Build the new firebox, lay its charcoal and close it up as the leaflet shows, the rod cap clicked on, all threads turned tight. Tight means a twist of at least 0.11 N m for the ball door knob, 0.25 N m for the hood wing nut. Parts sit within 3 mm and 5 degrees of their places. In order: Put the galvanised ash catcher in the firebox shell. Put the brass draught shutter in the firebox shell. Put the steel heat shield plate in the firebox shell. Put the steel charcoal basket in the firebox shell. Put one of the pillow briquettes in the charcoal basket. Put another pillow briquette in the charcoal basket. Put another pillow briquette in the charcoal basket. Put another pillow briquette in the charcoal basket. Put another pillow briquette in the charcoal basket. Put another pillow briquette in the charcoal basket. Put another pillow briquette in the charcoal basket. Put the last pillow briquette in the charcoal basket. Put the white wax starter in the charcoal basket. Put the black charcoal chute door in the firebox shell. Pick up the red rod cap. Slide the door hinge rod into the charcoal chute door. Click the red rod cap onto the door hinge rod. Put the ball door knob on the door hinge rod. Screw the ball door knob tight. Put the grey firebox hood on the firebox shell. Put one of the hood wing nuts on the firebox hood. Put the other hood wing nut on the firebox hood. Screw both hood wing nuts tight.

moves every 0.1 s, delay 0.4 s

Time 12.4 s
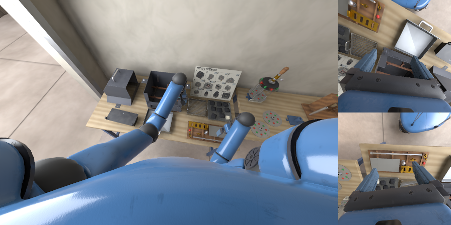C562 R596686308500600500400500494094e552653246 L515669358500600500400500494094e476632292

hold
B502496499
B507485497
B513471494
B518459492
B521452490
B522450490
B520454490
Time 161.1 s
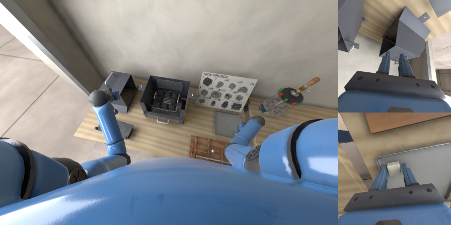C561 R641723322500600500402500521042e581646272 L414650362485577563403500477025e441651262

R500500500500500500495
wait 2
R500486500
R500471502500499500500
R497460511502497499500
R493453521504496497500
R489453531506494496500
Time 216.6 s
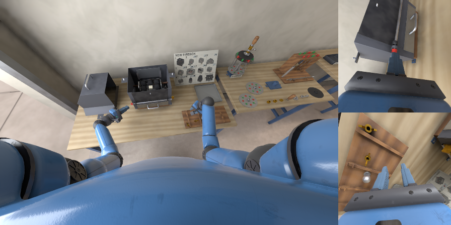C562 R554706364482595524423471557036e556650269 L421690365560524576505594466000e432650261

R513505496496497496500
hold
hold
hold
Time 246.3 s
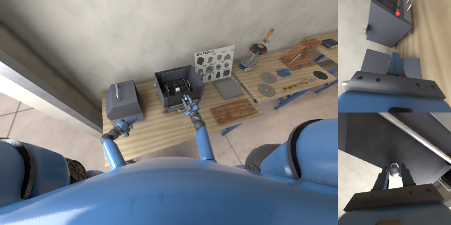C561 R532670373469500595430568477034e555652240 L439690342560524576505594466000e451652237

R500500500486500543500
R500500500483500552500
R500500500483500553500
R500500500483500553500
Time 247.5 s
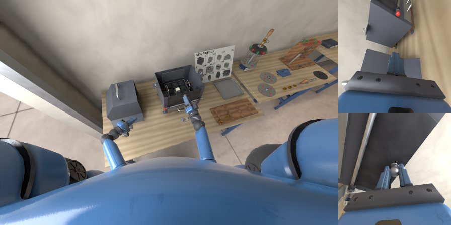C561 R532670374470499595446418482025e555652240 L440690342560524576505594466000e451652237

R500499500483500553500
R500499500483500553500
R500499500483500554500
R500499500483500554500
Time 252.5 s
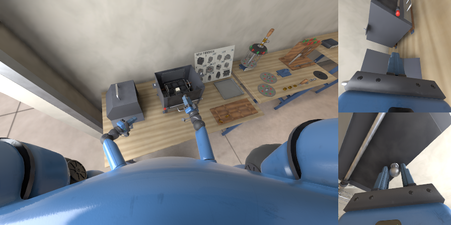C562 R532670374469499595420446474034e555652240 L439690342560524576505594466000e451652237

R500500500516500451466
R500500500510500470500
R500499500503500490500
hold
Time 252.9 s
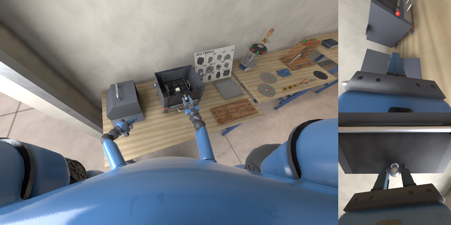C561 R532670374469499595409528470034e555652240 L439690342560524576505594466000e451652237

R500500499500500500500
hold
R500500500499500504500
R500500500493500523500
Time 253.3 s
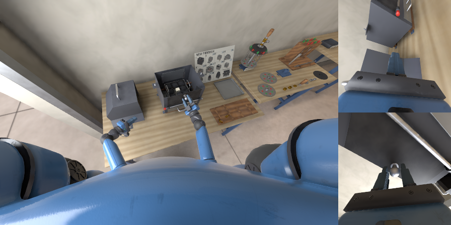C561 R532670374469500595433571478034e555652240 L439690342560524576505594466000e451652237

R500500500486500543500
R500500500483500551500
R500500500483500553500
R500500499483500553500
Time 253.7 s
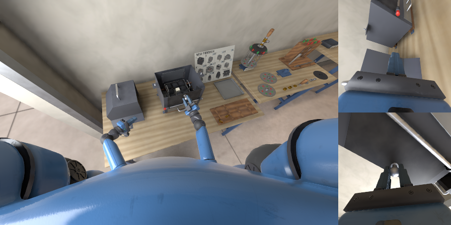C562 R532670374469500595431569478025e555652240 L439690342560524576505594466000e451652237

R500500499483500553500
R499500500483500553500
R499500500483499553500
R500500500483499553500
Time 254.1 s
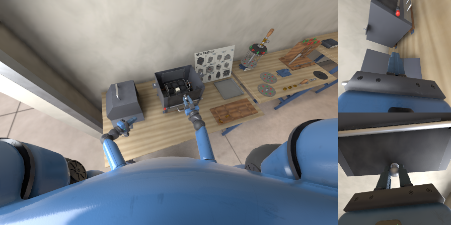C562 R532670374469499595405500469025e555652240 L439690342560524576505594466000e451652237

R499500500483500553500
R499500500483500554500
R500500500483499554500
R500499500483499553500
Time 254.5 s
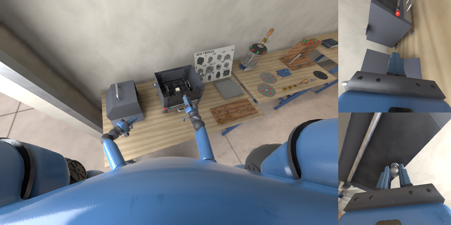C561 R532670374470499595438425479025e555652240 L439690342560524576505594466000e451652237

R500499500483500553500
R500499500483500554500
R500499500482500555500
R500500500482500554500
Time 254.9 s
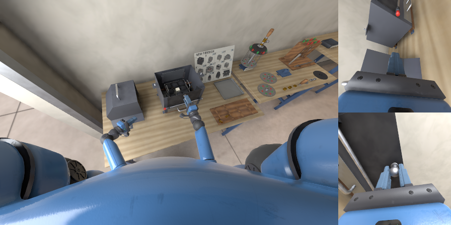C561 R532670374470499596514401504025e555652240 L439690342560524576505594466000e451652237

R500500500483500554500
R500500500483500554500
R500500500482500554500
R500499499482500554500
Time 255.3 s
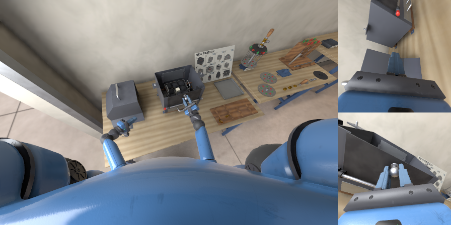C561 R532670374470500595580446525026e555652240 L440690342560524576505594466000e451652237

R500499499483500555500
R500500500483500554500
R500500500482500554500
R500500500482500554500
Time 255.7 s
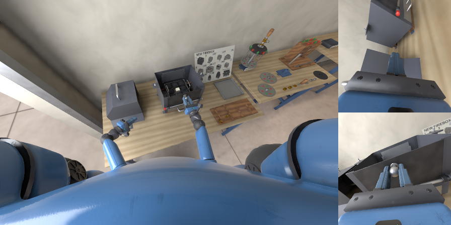C562 R532670374470501595592528529026e555652240 L439690342560524576505594466000e451652237

R500500500484500551500
R500500500490500532500
R500500499496500511500
hold
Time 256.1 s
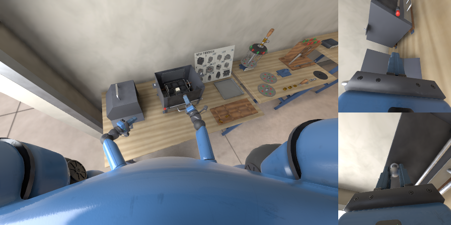C561 R532670374469501595540591512026e555652240 L439690342560524576505594466000e451652237

hold
hold
hold
hold
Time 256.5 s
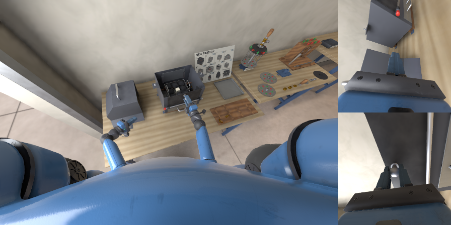C562 R532670374469500595492600497025e555652240 L439690342560524576505594466000e451652237

hold
hold
R500500499500500500510
R500500499500500500509
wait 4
R500500500504500488500
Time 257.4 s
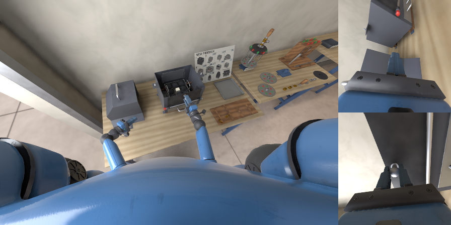C562 R532670374469500595492600497025e555652240 L439690342560524576505594466000e451652237

R500500500511500467500
R500499500515500452500
R500499500517500447500
R500500500517500447500
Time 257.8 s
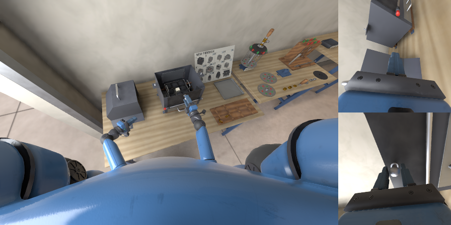C561 R532670374469500595492600497034e555652240 L439690342560524576505594466000e451652237

R500500500517500447500
R500499500518500447500
R500499500518500447500
R500500500517500447500
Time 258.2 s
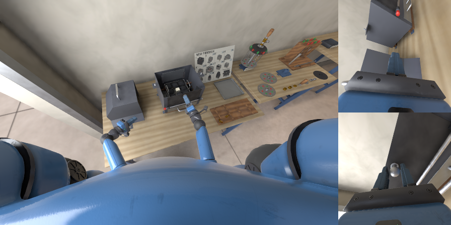C562 R532670374469501595554583517034e555652240 L439690342560524576505594466000e451652237

R500500500517500447500
R500500499517500446500
R500500499517500446500
R500499500518500447500
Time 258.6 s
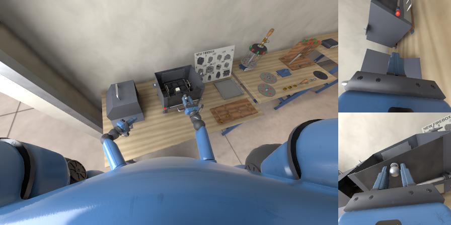C561 R532670374470501595595512530034e555652240 L439690342560524576505594466000e451652237

R500499500518500447500
R500500500517500447500
R500500500517500447500
R500500500517500446500
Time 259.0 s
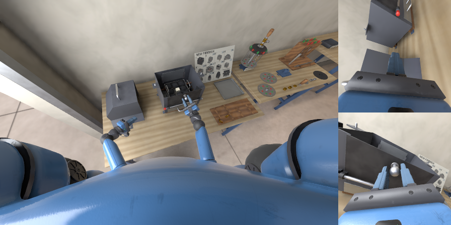C561 R532670373470501596570432522034e555652239 L439690342560524576505594466000e451652237

R500500500517500446500
R500500500518500447500
R500500500518500447500
R500500500517500447500
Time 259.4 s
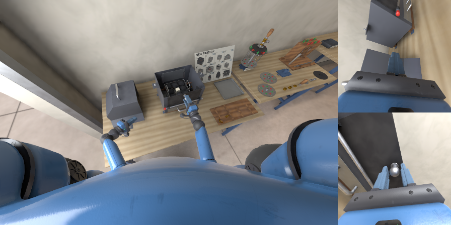C562 R532670373470499595498400499034e555652240 L439690342560524576505594466000e451652237

R500500500517500447500
R500500500517500447500
R500500500517501447500
R500499500518501447500
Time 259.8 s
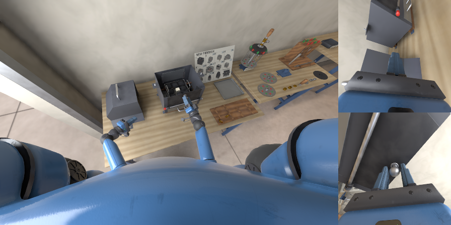C561 R532670374469499595426437475034e555652240 L439690342560524576505594466000e451652237

R499500499517500446500
R500500499513500459466
R500500500506500481500
hold
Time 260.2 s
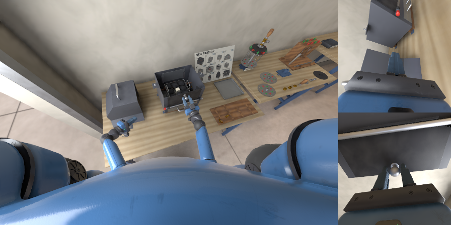C561 R532670374469499595406517470034e555652240 L439690342560524576505594466000e451652237

hold
hold
R500500500500500500500
R500500500496500512500
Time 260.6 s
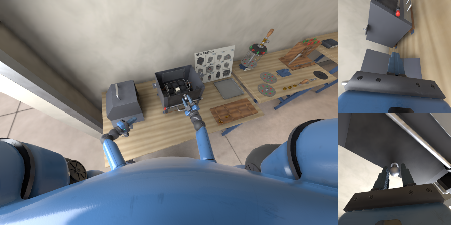C561 R532670373469500595433571478030e555652240 L439690342560524576505594466000e451652237

R500500500489500534500
R500500500484500549500
R500500500483500553500
R499500500483500554500
R499500500483500555500
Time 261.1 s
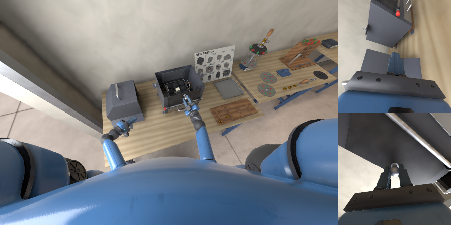C561 R532670374469500595428566477026e555652240 L439690342560524576505594466000e451652237

R500500500483499554500
R500499500483499554500
R500499500482500554500
R500500500482500554500
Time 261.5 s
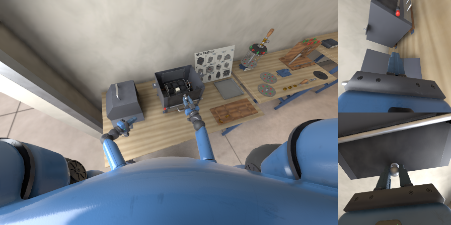C561 R532670374470499595405490470026e555652240 L439690342560524576505594466000e451652237

R500500500483500554500
R500500500483500554500
R500500500483500554500
R500500500483500554500
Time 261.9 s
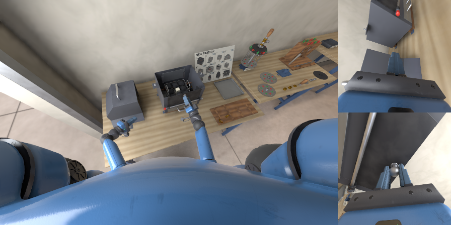C561 R532670374470499595445418482026e555652240 L440690342560524576505594466000e451652237

R500500500482500554500
R500500500482499554500
R500500500483500555500
R500500500483500554500
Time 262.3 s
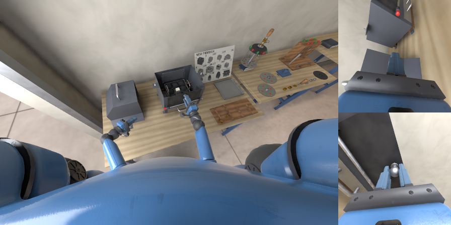C561 R532670374471499596523403506026e555652240 L440690342560524576505594466000e451652237

R500500500482500554500
R500500500482500554500
R500500500483500555500
R500500500483500555500
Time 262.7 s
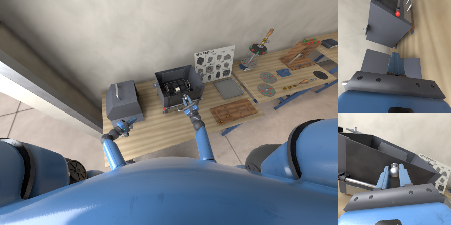C561 R532670374470500596585455526026e555652240 L439690342560524576505594466000e451652237

R500499500482500554500
R500499500482500554500
R500500499483500554500
R500500499483500554500
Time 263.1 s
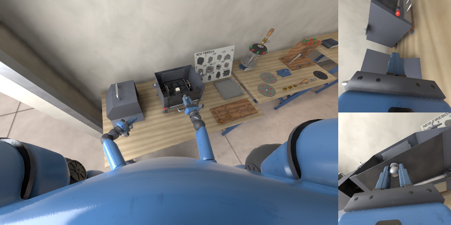C561 R532670374470501595588538528026e555652240 L439690342560524576505594466000e451652237

R500500500486500542500
R500500500493500520500
hold
hold
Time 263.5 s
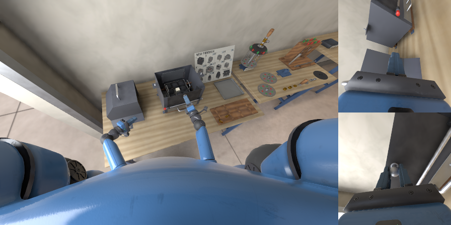C562 R532670373469501595530595509026e555652240 L439690342560524576505594466000e451652237

R500500500500500501511
hold
hold
hold
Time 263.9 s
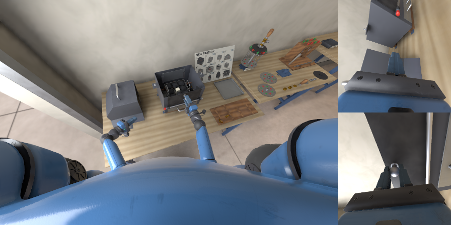C561 R532670374469501595493600497025e555652240 L440690342560524576505594466000e451652237

hold
hold
hold
hold
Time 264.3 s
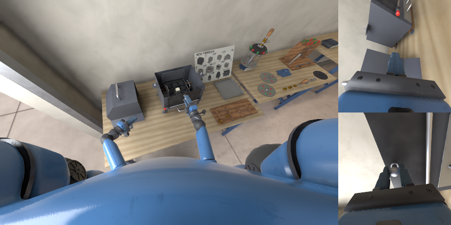C561 R532670374469500595492600497036e555652240 L440690342560524576505594466000e451652237

R504499487 L497488505503502501534
R509499475 L494475512505503501500
R514496473502500498500 L490463517508505502500
R518491480504499496500 L488455520510507504500
R524485495507498491500 L485450522511508505500
R530481512511498486500 L483450522511509505500
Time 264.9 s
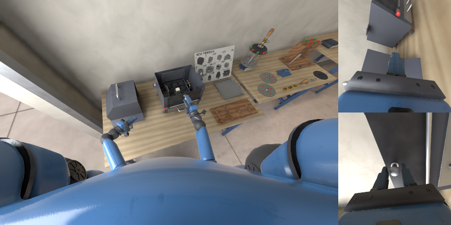C562 R533670371469500595492600497036e555652238 L439688342561523576504595468000e451652237

R537483524511497481500 L479453524510509506500
R542488530510496478500 L475458526509510508500
R546494532507494476500 L467468527507509509500
R549499532504493476500 L460480528504508509500
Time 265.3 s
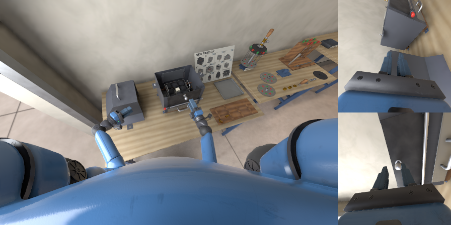C561 R541666364467497594500600503036e552651231 L434669351567516572496598481026e444653247

R550503530502493477500 L456494529500507508500
R550506528500492478500 L454505528497506507500
R551507525498490479500 L458514523495505505500
R553506523496488480500 L467519519494504504500
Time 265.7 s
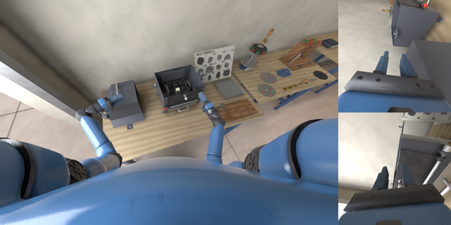C562 R559661375459495591531593519036e554653248 L422651362576515564483599496034e429649264

R552503518494486481500 L484519514495502503500
R549499513493485483500 L499515510496501502500
R539496507494487488500 L504509505
R527494502496490492500 L502502501499500500500
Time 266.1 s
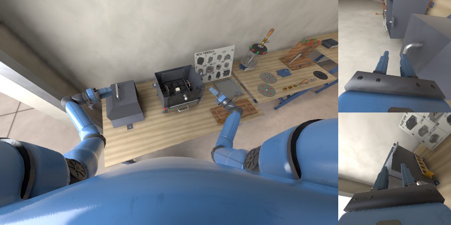C562 R582663388448510585557578526036e569649271 L403652374580524555473596496034e410635283

R513496500497494496500
hold
hold
hold
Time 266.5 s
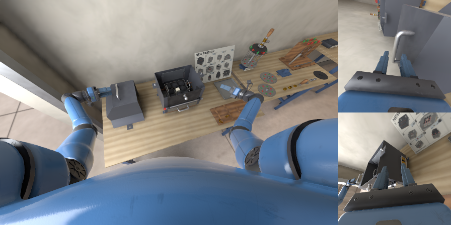C562 R602663394436531570568565534036e590634291 L399658379581530551470595492034e404627290

L500500500
hold
hold
R500499500
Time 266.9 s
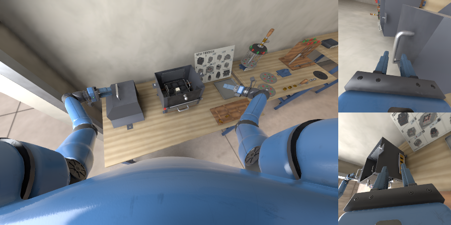C561 R606662394433535566568563536036e594629295 L399658379581530551471595491034e404627290

hold
hold
hold
L508502505
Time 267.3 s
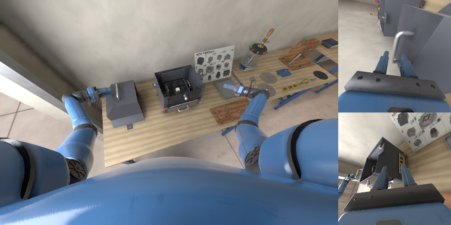C562 R606662394433535566568563536036e594629295 L399658379581530551471595491034e404627290

L515504509
L517505510
L516505509
R500500500 L515505509
L512504507
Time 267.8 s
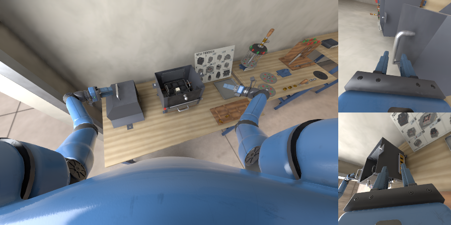C561 R606662394433535566568563536036e594629295 L402659381581530551471595491034e405627291

L507502504
L502501501
hold
L499499500500500500466
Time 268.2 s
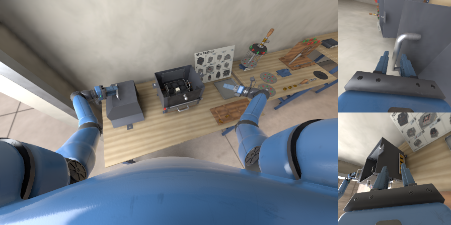C562 R606662394433535566568563536036e594629295 L408661385581530551471595491034e408628292

L500499500
hold
hold
hold
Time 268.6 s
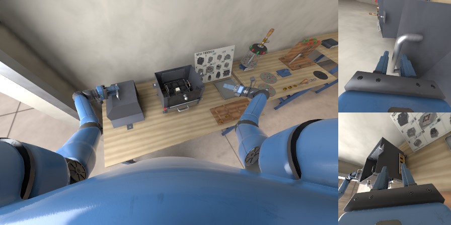C562 R606662394433535566568563536036e594629295 L410662385581530551471595491034e409628293

hold
hold
hold
hold
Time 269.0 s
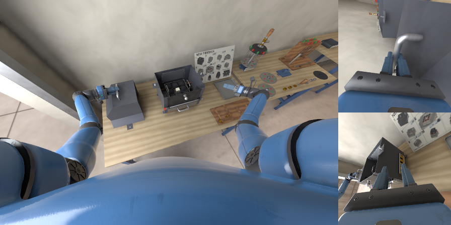C562 R606662394433535566568563536036e594629295 L410662385581530551471595491014e409628293

hold
L501497500
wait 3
L500494499
L497491499
L490486496
